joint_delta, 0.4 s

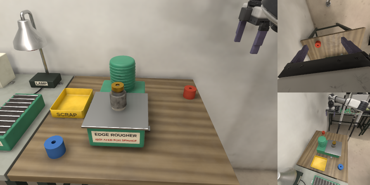R joints -1 110 75 114 66 95 63, 443 -362 284, 0 0 -100, 0 100 0, 110. Torso joints 647. Base. Camera 808 258 480, 0 -84 -55, -100 -1 2

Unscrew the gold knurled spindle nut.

R501499501498500500501500 B556452500
